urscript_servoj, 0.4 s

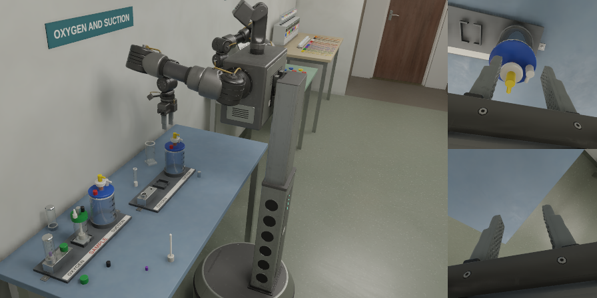R joints 112 66 -120 135 -77 0 -72, 357 -399 284, 0 0 -100, 75 -66 0, 52. L joints 101 6 -110 108 -68 5 10, 447 48 263, 0 0 -100, -1 -100 0, 53. Torso joints 884. Base. Camera -401 1607 1052, 30 -84 -46, -93 -36 6
servoj([1.9609, 1.1481, -2.0995, 2.3547, -1.3429, -0.0040, -1.2520]) # right
rq_move(134) # right
servoj([1.7610, 0.0978, -1.9252, 1.8780, -1.1950, 0.0800, 0.1781]) # left
rq_move(133) # left
set_torso([0.884])
set_base([0.000, 0.000, 0.0000])

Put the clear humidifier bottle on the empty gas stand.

servoj([1.9666, 1.1498, -2.0976, 2.3579, -1.3467, 0.0014, -1.2501]) # right
servoj([1.6487, -0.0304, -2.0634, 1.3955, -1.0932, 0.1604, -0.1680]) # left
rq_move(93) # left
set_torso([0.882])
set_base([0.000, 0.000, -0.0003])
